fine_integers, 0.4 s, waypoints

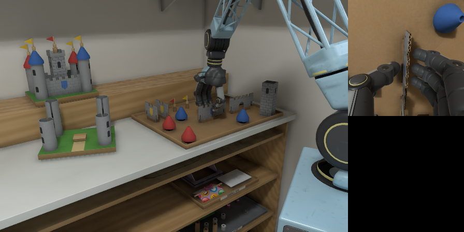R 573 -371 70, 9 -4 -100, 91 -41 9, 21, tips 0 -23 176, 30 21 178, 0 21 178, -30 21 178. Camera 115 728 455, 47 -81 -34, -87 -50 -2
57268,-37136,6993,25711,16626,781,2061,0,-2298,17557,3034,2120,17809,0,2093,17789,-3034,2066,17755

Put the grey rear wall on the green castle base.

57259,-37171,7016,25825,16511,807,885,0,-1728,17556,3034,1358,17814,0,1364,17794,-3034,1540,17758
